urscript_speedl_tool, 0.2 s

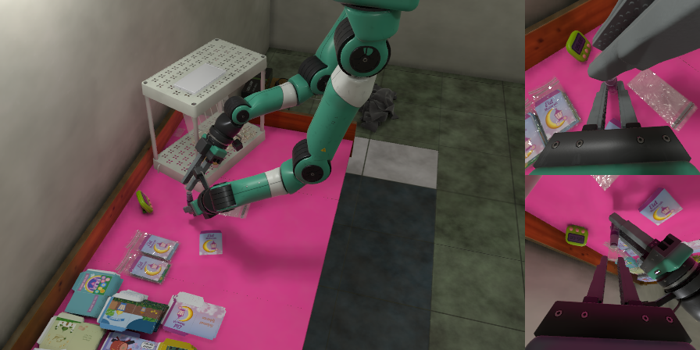R -188 1012 1122, -56 76 -33, 53 2 -85, 18. L -187 1104 1122, -44 70 57, 78 -2 63, 17. Base. Camera 1162, 1 66 75, 100 -1 0

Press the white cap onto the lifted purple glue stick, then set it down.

speedl(in_tool([0.013, 0.002, 0.021, 0.00, 0.00, 0.00]), a=5) # right
rq_move(233) # right
speedl(in_tool([0.000, 0.000, 0.000, 0.00, 0.00, 0.00]), a=5) # left
rq_move(233) # left
set_base([0.000, 0.000, 0.00])
